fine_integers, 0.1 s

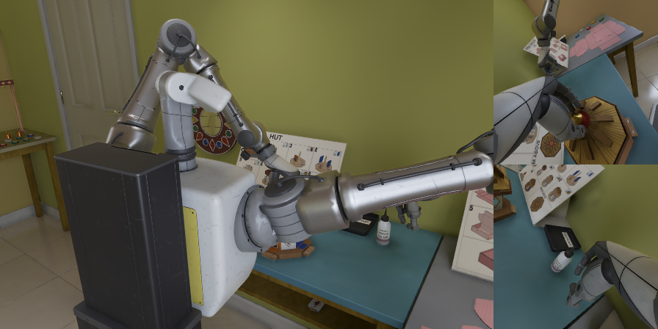R 576 -403 96, 0 0 -100, 82 58 0, 8, tips 17 33 122, 18 68 124, 7 47 80, -11 44 71. L 449 -62 158, -1 0 -100, -18 98 0, 36, tips 14 -25 134, 25 -77 136, 7 -76 136, -11 -43 71. Base. Camera -507 -497 650, 81 48 -33, 50 -86 -3
57554,-40339,9636,14472,27875,56,841,1680,3289,12182,1835,6838,12362,707,4662,7982,-1062,4366,7134,44860,-6248,15758,2826,-31175,-28,3600,1429,-2458,13421,2522,-7717,13553,707,-7640,13560,-1074,-4322,7126,0,0,0

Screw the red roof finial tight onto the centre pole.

57648,-40221,9662,14461,27855,33,825,1693,3270,12184,1832,6835,12363,701,4697,8005,-1061,4366,7144,44980,-5978,15804,3783,-31223,11,3602,1420,-2406,13422,2524,-7779,13554,709,-7650,13563,-1073,-4321,7135,-13,1,3
